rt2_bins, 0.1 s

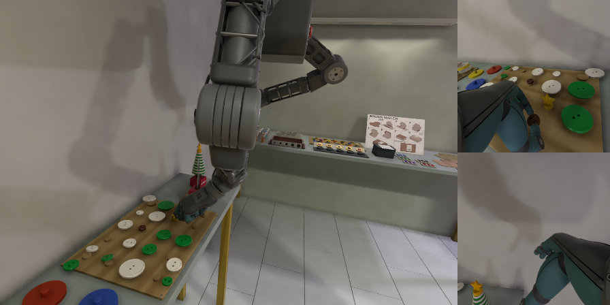R 259 -304 266, 31 52 -79, 95 -20 24, 96, tips 15 -12 123, 21 106 124, 4 106 125, -13 107 122. L 201 160 24, 23 -25 -94, -72 -70 1, 10, tips 18 -29 107, 18 -63 108, 6 -44 66, -10 -41 59. Base. Camera -83 799 479, 24 -92 -30, -96 -27 7

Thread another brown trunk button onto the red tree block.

0 128 128 128 128 128 128 0 128 128 128 128 128 128 128 128 128 128 128 128 128 127 131 128 128 128 255 128 128 128 128 128 128 128 128 128 128 128 128 128 128 128
